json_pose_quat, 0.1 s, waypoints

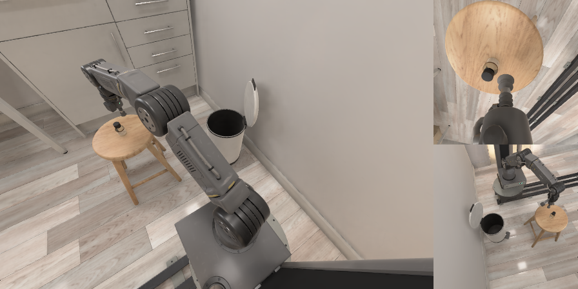R 667 180 581, 8 2 -100, -86 -50 -8, 40. Camera 2 113 1068, 51 -32 -80, -53 -85 0
{"arm": {"position": [0.667, 0.180, 0.581], "rotation": [0.031, -0.866, 0.497, -0.029], "gripper": 0.040}}

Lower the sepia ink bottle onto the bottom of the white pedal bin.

{"arm": {"position": [0.683, 0.222, 0.582], "rotation": [0.032, -0.866, 0.497, -0.030]}}
